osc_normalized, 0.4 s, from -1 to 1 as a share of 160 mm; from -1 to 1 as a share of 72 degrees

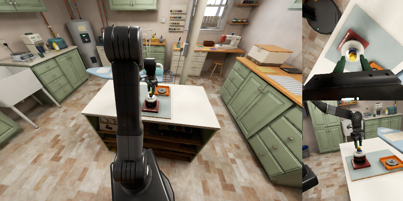R 512 -251 183, 0 0 -100, 98 22 0, 45. Camera -90 -30 669, 70 -26 -67, -35 -94 0

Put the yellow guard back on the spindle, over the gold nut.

[-0.001, -0.001, 0.341, 0.000, 0.000, 0.000, 0.01]
